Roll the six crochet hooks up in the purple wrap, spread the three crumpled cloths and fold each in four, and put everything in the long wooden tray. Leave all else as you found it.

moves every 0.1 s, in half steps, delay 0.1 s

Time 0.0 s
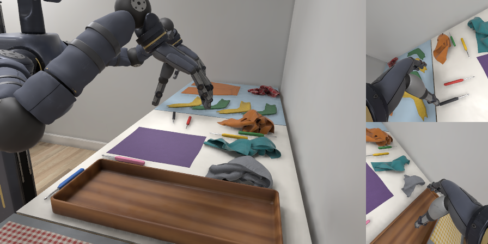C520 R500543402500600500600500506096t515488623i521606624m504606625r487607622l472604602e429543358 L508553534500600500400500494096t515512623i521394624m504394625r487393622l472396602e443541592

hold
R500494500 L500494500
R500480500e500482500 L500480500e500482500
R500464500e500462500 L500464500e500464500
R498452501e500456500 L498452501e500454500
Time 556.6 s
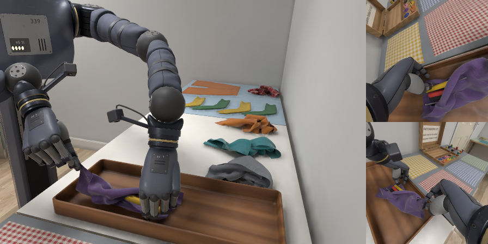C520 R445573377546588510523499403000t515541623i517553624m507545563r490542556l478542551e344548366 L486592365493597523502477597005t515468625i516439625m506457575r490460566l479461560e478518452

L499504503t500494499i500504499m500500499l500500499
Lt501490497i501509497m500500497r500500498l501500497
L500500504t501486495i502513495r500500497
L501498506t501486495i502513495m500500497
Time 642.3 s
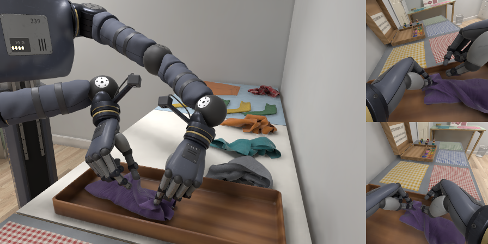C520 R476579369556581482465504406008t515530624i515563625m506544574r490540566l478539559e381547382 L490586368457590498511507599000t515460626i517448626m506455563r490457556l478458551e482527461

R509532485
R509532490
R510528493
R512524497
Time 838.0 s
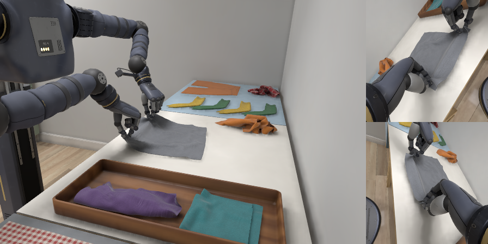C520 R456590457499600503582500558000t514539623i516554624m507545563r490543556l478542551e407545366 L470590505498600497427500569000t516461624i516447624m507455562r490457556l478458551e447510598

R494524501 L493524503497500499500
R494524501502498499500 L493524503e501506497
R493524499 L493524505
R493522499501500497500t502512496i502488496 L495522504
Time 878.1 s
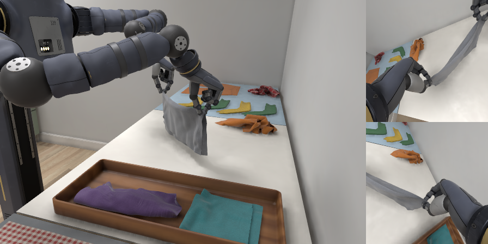C520 R516557429500600508588496548000t516540622i516556624m507545563r490543556l478542551e427532378 L484557488497599489401495487000t517459623i516445624m507455563r490457556l478458551e471498569

R500500500e502550540
Re502546545
Re504544549
Re505540552
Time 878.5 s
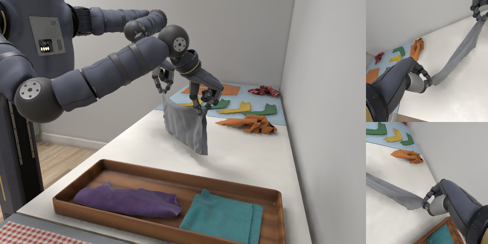C520 R516557429500600508588496548000t516540622i516556624m507545563r490543556l478542551e428542387 L484557488497599489401495487000t517459623i516445624m507455563r490457556l478458551e471498569

Re504536555
Re506532559
Re507528560
Re506522563
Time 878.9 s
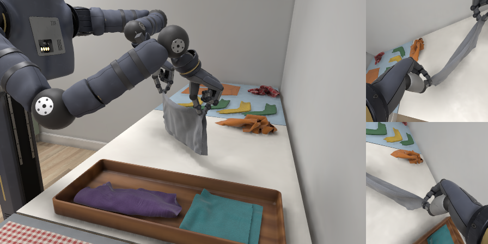C520 R516557429500600509588496548000t516540622i516556624m507545563r490543556l478542551e429550400 L484557488497599489401495487000t517459623i516445624m507455563r490457556l478458551e471498569

R500498500e507516565
R489500496e498516540 L489500496
R470500487e482520495 L470502487
R460502483e475518463 L460502483
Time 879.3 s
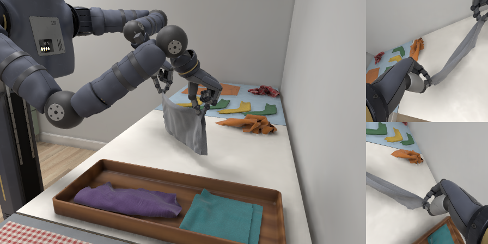C520 R513557428500600508588496548000t516540622i516556624m507545563r490543556l478542551e428554407 L481557487497599489401495487000t517459623i516445624m507455563r490457556l478458551e472498567

R462504484e474514457 L464502483
R474506490e479508463 L474504490
R483504496e486504473 L483508496
R494510501e490500478 L494512501
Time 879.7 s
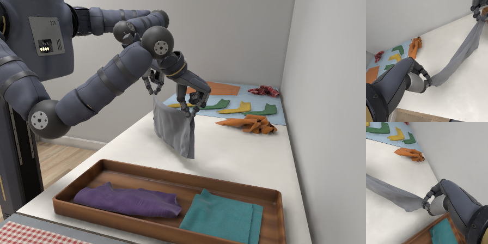C520 R507558426500600508588496548000t516540622i516556624m507545563r490543556l478542551e423556399 L475558484497599489401495487000t517459623i516445624m507455563r490457556l478458551e474498563

R502520505e493496479 L502518505500498500500
R511528510e496494480 L511528510500496500500
R517534514e498498490 L517536514500496500500
R523538518e502502505 L521540519500494500500
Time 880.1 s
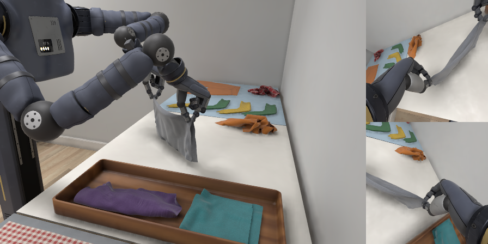C520 R509565428500600508588496548000t516540622i516556624m507545563r490543556l478542551e422556396 L477565486497599489401495484000t517459623i516445624m507455563r490457556l478458551e473502565

R527540521 L525540522500494500500
R528540525 L530540524500494500500
R531542526 L533540525499494498500
R535542526 L534542527501494497500
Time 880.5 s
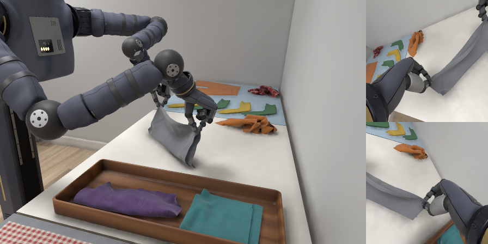C520 R515573433500600508588496548000t516540622i516556624m507545563r490543556l478542551e424556400 L483573491498599489402495480000t517459623i516445624m507455563r490457556l478458551e471506569

R537540525 L535540526501494497500
R535536526 L535536526499494498500e489508516
R536534528 L536534528501494497500
R536530528 L537532530500492496500
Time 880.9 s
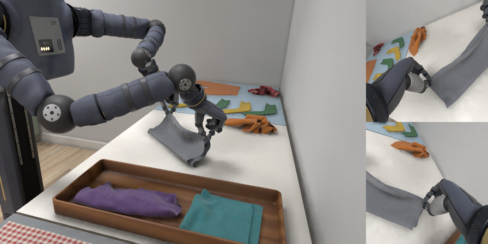C520 R524582439499600508588496548000t516540622i516556624m507545563r490543556l478542551e428553406 L492582498500599490403498475000t516459623i516445624m507455563r490457556l478458551e469509573

R537528530501502497500 L537530530500492496500
R536526528 L536526528501494497500
R535524526501500497500 L535524526501494497500
R534522522 L534520522
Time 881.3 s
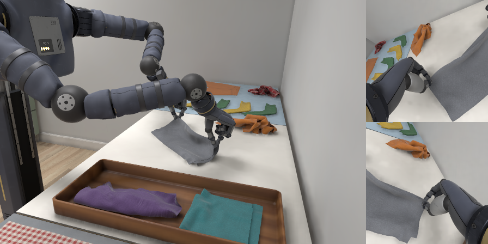C520 R531587445500600509588495548000t516540622i516556624m507545563r490543556l478542551e433548413 L499587503503599490404499470000t516459623i516445624m507455563r490457556l478458551e467511576

R532518519 L530518519501496497500
R530516518 L528518518501496497500
R529516516 L526516515501496497500e501498502
R525512513 L523512512
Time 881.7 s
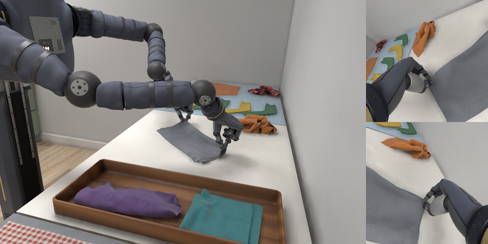C520 R538592449501600509588495548000t516540622i516556624m507545563r490543556l478542551e439539420 L506591507504599491405501468000t516459623i516445624m507455563r490457556l478458551e466512577

R519508509 L518508507499498498500
R515506509 L514508507
R508506508e527418536 L511506506
Re514440527 L509502505
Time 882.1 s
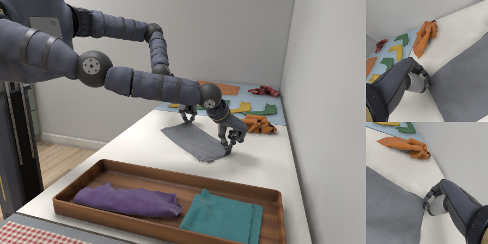C520 R541593451501600509588495548000t516540622i516556624m507545563r490543556l478542551e445525427 L510593509505599490406502467000t516459623i516445624m507455563r490457556l478458551e466512577

hold
hold
hold
hold
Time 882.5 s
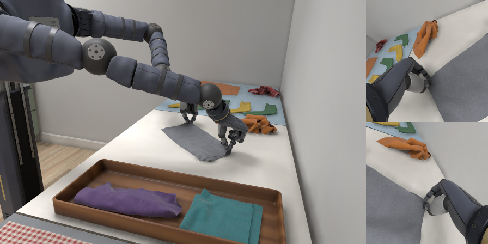C520 R541593451501600509588495548000t516540622i516556624m507545563r490543556l478542551e446522429 L510593509505599490406502467000t516459623i516445624m507455563r490457556l478458551e466512577

R502502499499500498500e497516493 L500502500t500488495
R504504498501500497500e488534483 L503506501t500493497i501507497m500500502r500501502l500501501
R503504497503500497500t500506498i501493498m500500502r500499502l500499501e484544479 Lt499503500i500499500m500501507r500504504l500501503
R499502498503500497500t499496501i499502501m500500504r500499503l501498505e481546478 L504500500t499510501i499493501m500503508r500502508l501503506
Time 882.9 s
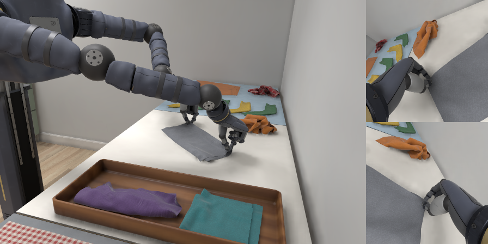C520 R542594451503599510588493548000t516540622i516556624m507545563r490543556l478542551e444528426 L510594509505599490406502467000t516460623i516445624m507456565r490458558l478459552e466513577

R497500499502500495500t499486502i499511502m500497508r500498508l501498506e484540479 L504498500t499516502i499487502m499501508r500501507l501502507
R498496501502502495500t499489502i499509502m499499509r500499505e486532478 L503496503t499510502i499491502m499500505r500500505
R497476499501510497500t499487501i499511501e486534469 L502478504501508497500t499509501i499491501m499499504
R497458499502516499500t499496500i499503500r500500502l500500502e484530459 L503458503501518497500t500503500i500497500m500499502r500500502
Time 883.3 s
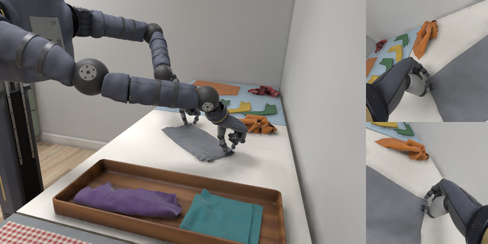C520 R542590450507599511590490543013t515527624i515567626m506543573r490541562l479540557e441536420 L511591510506599491404503471014t515474625i515432626m506457574r490460565l479461559e466511578

R493454499502520499500t500494500i500505500m500500502e488522457 L503454503501522497500t500505500i500495500
R490460498500522500500t500498500i500502500r500500502l500500502e489512461 L503458501501524497500t500502500i500499500
R488466497503526501500t500495500i500505500r500500502e489508459 L504466500497528499500t500504500i499497500
R481472495505530502500t500497500i500503500e488510457 L508472499496532500500
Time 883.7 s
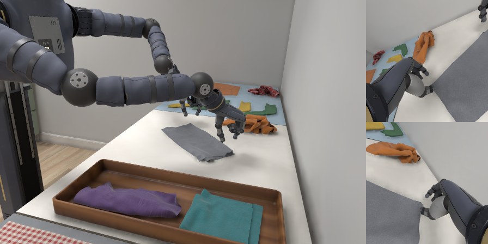C520 R540583450508599510595489529018t515524624i515570626m506543574r490541565l478540559e438540411 L512583510505599489401504488019t515477625i515430626m506456574r490460566l479461559e462506584

R471478493506532504500t500496500i500503500r500499501l501499501e482518460 L511476495495532502500t500503500i500497500
R459478492506532504500t500497500i499503500r500499501 L513476490495532502500
R453480492508532503500t500497500 L517478488494534501500t500503500i500497500
R448480492507532501500t501497500i500503499 L520480487494534501500
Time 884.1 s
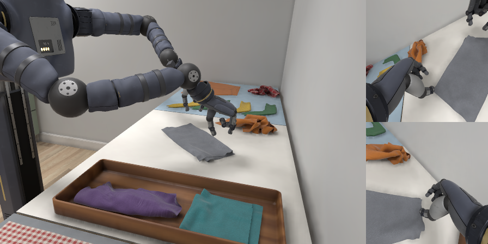C520 R530578448510599513599490502024t515519624i515574626m506543574r490540566l479539560e433545403 L516577507500599484401503516024t515480625i515426626m506456574r490460566l479461559e458503588

R446484495505532502500t500498500i500502500 L520486487494532501500t500503500i499497500
R446486497506532504500t500497500i500503500 L520488487494532501500i500498500
R449492503506532504500t500498500i500502500 L520492485494534501500t500502500i500498500
R452496506506532504500e490514502 L519494483496534500500e513480485
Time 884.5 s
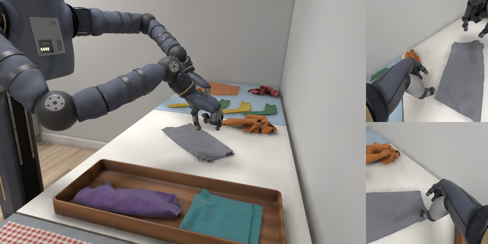C520 R520575448511598515598492480028t515517624i515577626m506543574r490540566l479539560e427552400 L519575505496598480407503537028t515483625i515424626m506456574r490460566l479461559e459501587

R455498511505532502500e486522513 L517498484496532502500
R457500512505534502500 L517498479497532503500t500501500i500499500
R460502518507534501500 L516500478500532504500
R461502521507532501500 L515502474500532504500
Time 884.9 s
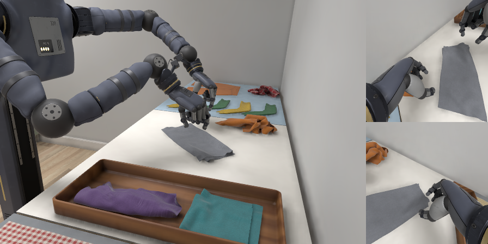C520 R509575451515597516588494453029t515516624i515577625m506543574r490540566l479539560e423557403 L523575499488597481420502561029t515484625i515423626m506456574r490460566l479461559e463498582

R463504525507532501500 L512504468499532503500
R462506528506532499500t500499500 L512506467499532503500t500501500
R464508531506532499500 L511508465499532503500
R464510533505532502500e501506532 L512510462497532503500
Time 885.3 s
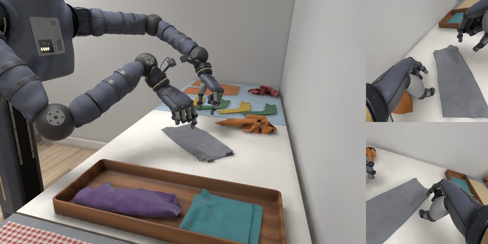C520 R501576458520597517574497433029t515516624i515577625m506543574r490540566l479539560e421562412 L526576492481597484437501578030t514484625i515422626m506456574r490460566l479461559e468504575

R464514538505532502500e508496527 L511512460498532505500
R468514536504530500500e509496526 L509514461500530504500
R479508522504518500500e505498517 L507508475498520501500
hold
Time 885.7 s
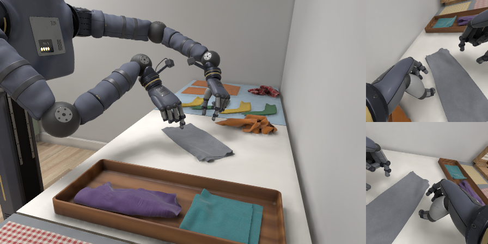C520 R496579463522596517561499421030t515516624i515577625m506543574r490540566l479539560e422562416 L528579486475596486452500588030t514484625i515422626m506456574r490460566l479461559e473511565

hold
R500500500
R503504503500500500500t500499500i500501500 L499504498i500499500
R517522510502504499500e512488501 L494522487501500502500
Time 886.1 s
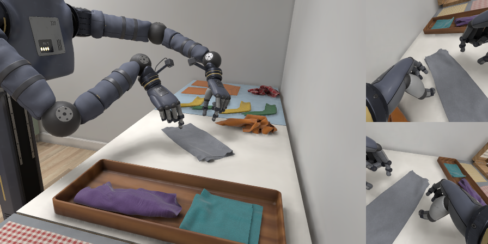C520 R496579464522596517561500421030t515516624i515578625m506543574r490540566l479539560e422562417 L527579486476596486452501588030t514484625i515422626m506456574r490460566l479461559e473511565

R529540516501508497500e522478499 L488540477499502503500t501501500
R531546515501508497500i500501500e521478504 L487546475497502503500
R526544515503508497500t500499500e516484506 L489544479498500505500i500499500
R518540512502510495500e513486505 L492540486498500505500t500501500
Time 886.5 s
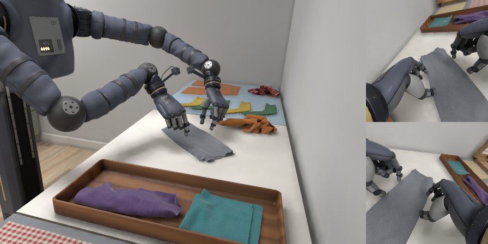C520 R503589467526595516555499417031t515515624i515579625m506543574r490540566l479539560e426557418 L525589480472595485453500588031t515485625i515421626m506456574r490460566l479461559e474516560

R510538507502510495500e512488501 L494536492499502503500
R505532502e508490494 L498532495
R502528499e507490490 L499530498
R499520498e507490490 L500520500
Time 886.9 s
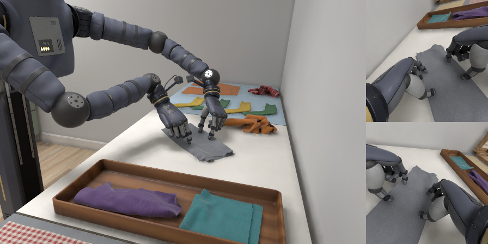C520 R504596468528595516552499415032t515514624i515579625m506543574r490540566l479539560e429555417 L524596480471595485454500589032t515486625i515421626m506456574r490460566l479461559e474521557

R497512499e508490492 L500512500
R497508499e507492495
R500508500e505492498 L500506500
Re504496498
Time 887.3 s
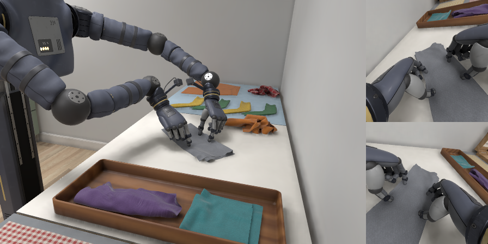C520 R504596468529594517552499415032t516515624i515579625m506543574r490540566l479539560e430552416 L524596479472595485454500589033t516486625i515421626m506456574r490460566l479461559e474522557

hold
hold
L500506500498500501500
Rt499504500i500497500 Lt499496499i500504499
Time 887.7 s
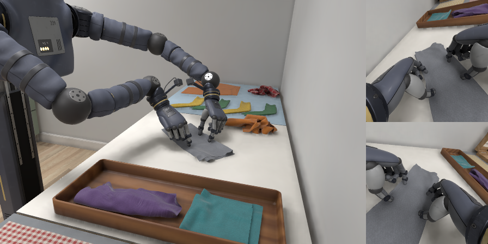C520 R504596468529594517552499415032t516515624i515579625m506543574r490540566l479539560e431552416 L524596479471595485454500589033t516486625i515421626m506456574r490460566l479461559e474522557

Rt500510499i501490499m500500498r500500498l500501498 Lt500490499i501510499m500500498r500500498l500499499
Rt500517498i501484498m500500497r500500497l500500497 Lt500483498i501516498m500500497r500500497l500500497
Rt500516498i501484498m500500497l501500497 Lt500485498i501513498m500500497l501500497
Rt500512498i501489498m500500497r500500497l501500497 L500504500t500489498i501509498m500500497r500500497l501500497
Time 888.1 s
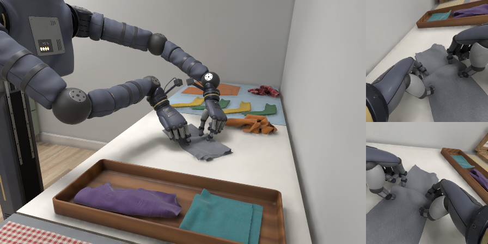C520 R504597468529594517552499415011t517528623i516566624m506543572r490540564l479539557e431552416 L524597479471594485454500589012t517473623i516435624m506456571r490460564l479461557e474522557

Rt499505500i500496500m500500497r500500497 Lt499496500i500503500m500500497r500500497l501499498
Rt499501500m500500498r500500498 Lt499499501i500500501m500500498r500500498
Rt498495501i499505501m500500501r500500501l500500501 Lt499504501i499495501m500500501r500500501l500500501
Rt498489502i499510502m500500502r500501504 Lt499509501i499491501m500500502l500501504
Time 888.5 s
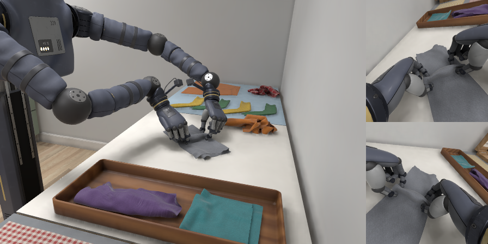C520 R504597468529594516552499415006t517531622i516563623m506543570r491540562l479539556e430552416 L524597479471594484454500589009t517470623i516435624m506456570r490460562l479460556e474522557

Rt498488502i498511502m500500502 Lt499511501i499490501m500499504r500500502
Rt498488502i498511502m500500502r500500502l500500502 Lt498511501i499492501m500500502r500500502l500500503
R499508498t498490501i499509501m500500502r500500502 Lt498509502i499495501m500500502r500500502
Rt498492501i499507501m500500502l500500502 Lt498507501m500500502r500500502l500500501
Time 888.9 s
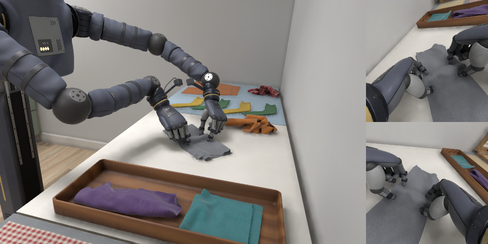C520 R504596468529594516552499415022t516521624i515573625m506543572r491540566l479539558e431552416 L524596479471595484454501589024t516480624i515426626m506456573r491460565l479461559e474522557

Ri499506500m500500502l500500502 Lt498505501m500500502
Rt499500500i500501500 Lt499496500i500503500
Rt500509499i501493499m500501500r499500499l500500499 Lt500488498i501510498m500500498r499500499l500500498
Rt500516497i502485497m500500497r499500497l500500497 Lt500482496i502517496m500500497r500500497
Rt500520496i502481496l501500497 Lt500482496i502516496m500500497l501500497
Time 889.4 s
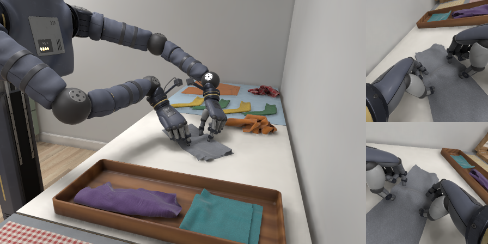C520 R504596468529594517552499415016t517525624i516569625m506544573r490540565l479539558e431552415 L524597480471595485454500589012t516471623i516434624m506456572r490460564l479461558e474522557

Rm500500497r500500497l501501497 Lt500487497i501512497m500500497r500500497l501499497
Rt499509498i500492498m500500497r500500497 Lt500495499i500504499m500500497r500500497
Rt499506499i500495499m500500497l500500498 Lt500497500i500503500m500500497l500500498
Rt499503500i500497500m500500497r500500497l500500498 Lt500500501i500500501m500500497r500500497l500500498
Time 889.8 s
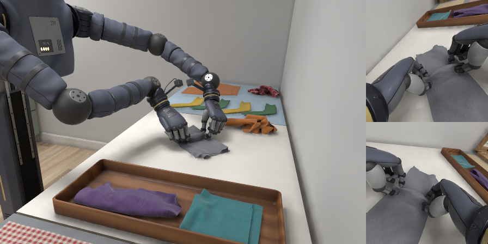C520 R504597468529594517552499415000t517538621i517557622m506543569r490540562l479540555e430552416 L524597479471594484454500589000t516461621i517443622m507456569r490460561l479460555e474522557

Rt499505499i500495499m500500497l500500498 Lt500497500i500502500m500500497l500500498
Rt499504500i500496500m500500497r500501497l500501498 Lt500499500i500501500m500500497r500499497l500499498
Rt500506499i501494499m500500497r500501497l500501498 Lt500498500i500502500m500500497l500499498
Ri501495499 Ll500499498
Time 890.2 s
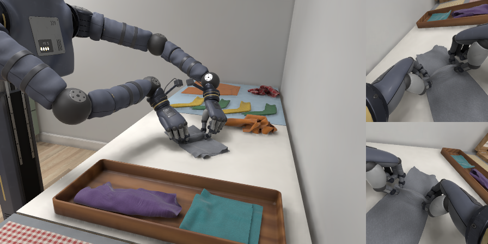C520 R504597468529594516552499415000t517539622i516557623m507543566r490541559l478540553e430552416 L524597479471594484454501589000t516461622i517443623m507456565r491459558l479460553e474522557

Rt499508498i501492498m500501498r500501498l500501498 Lt500494498i501506498m500499498r499499499
Rt499507498i501493498 Lt500491497i501509497l500499499
Rt499510497i501490497m500501499r500501499 Lt500490497i501509497r499499499
Rt500511496i502489496m500501499r500501499 Lr500499499
Li502510497
Lt501490497r500499499
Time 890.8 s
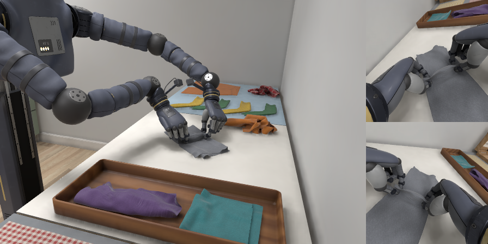C520 R504597468529594516552499415000t517539623i517556624m507545562r490542556l478542551e430552415 L524597479471594484454501589000t516460623i516444624m507455563r490457556l478458551e474522557

hold
Lt500489496i501511496
hold
Rt500511496 Lt500488496
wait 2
R500488500e510486493 L501486502i502512496
R500470500e520470485 L500468500
R499458498500496500500e522464481 L502458499499498498500
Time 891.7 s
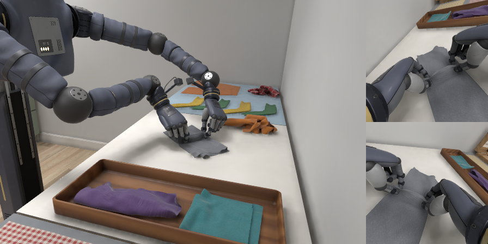C520 R504594468528594516552499415000t517540623i517556624m507545562r490542556l478542551e433549414 L524593480471594484454500589000t516460623i516444624m507455563r490457556l478458551e474520558

R499454498t500511496e522462480 L499456498t501487495i502513495
R498454496497496499500e519466483 L499452498497498499500
R500454496497494499500i502488496 L499452498497498499500
R500452496497492499500 L499454498497496499500
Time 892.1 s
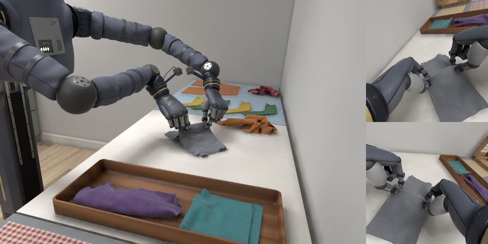C520 R504584467529594516556498417000t517540623i517556624m507545562r490542556l478542551e436542410 L524583479473595483452502588000t516460623i516444624m507455563r490457556l478458551e473515562

R499450494497492499500t500512496 L499452498497496499500e499470513
R500448491497492499500 L496450495496496500500e497468514
R499448487497492499500i502488495 L496446491495494498500
R500446480497488497500t500513495i502487495 L494446487495490498500
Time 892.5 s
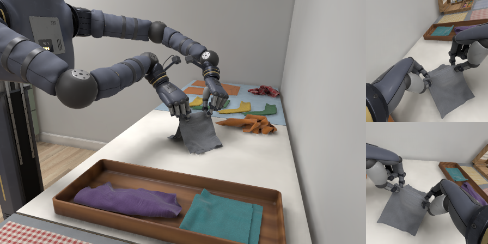C520 R504572465528594516560495420000t517540623i517556624m507545562r490542556l478542551e438537406 L524572478474594479449505586000t516460623i516444624m507455563r490457556l478458551e473508565

R500446474496486495500 L493446484495488498500
R499444468495484493500 L491444480495486498500
R499442463495482493500e496468445 L488442477492484497500
R499440459497480493500e493464440 L487440475492484497500e497454512
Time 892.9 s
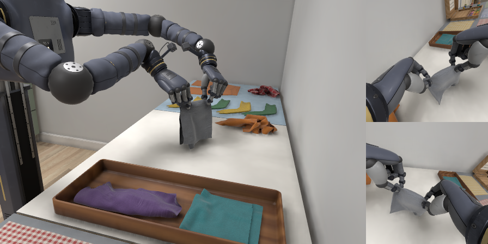C520 R504560458531594516569490429000t517540623i517556624m507545562r490542556l478542551e438532396 L522560473479594472440510579000t516460623i516444624m507455563r490457556l478458551e472501569

R498444461497480493500 L487444475492484497500e495448504
R498466475498488495500 L490464482495490498500e495468504
R500488491
hold
